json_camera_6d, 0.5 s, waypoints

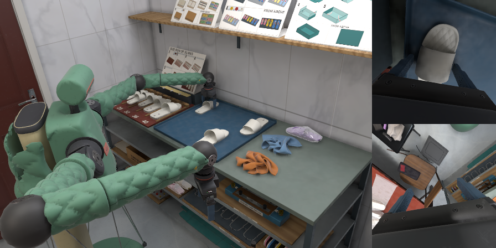R 68 276 1070, 7 87 49, -23 -46 86, 110. L 171 -145 2309, 7 87 49, 70 31 -65, 97. Base. Camera 1043, -8 -87 -49
{"right": {"position": [0.068, 0.276, 1.070], "rotation": [-0.970, 0.175, -0.167, -0.231, -0.463, 0.856], "gripper": 0.110}, "left": {"position": [0.171, -0.145, 2.309], "rotation": [0.710, -0.387, 0.588, 0.700, 0.305, -0.645], "gripper": 0.097}, "base": [0.000, 0.000, 0.000]}

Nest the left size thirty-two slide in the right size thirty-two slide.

{"right": {"position": [0.068, 0.276, 1.070], "rotation": [-0.970, 0.176, -0.166, -0.231, -0.463, 0.856], "gripper": 0.110}, "left": {"position": [0.171, -0.146, 2.309], "rotation": [0.711, -0.386, 0.588, 0.700, 0.306, -0.645], "gripper": 0.075}, "base": [0.000, 0.000, 0.000]}
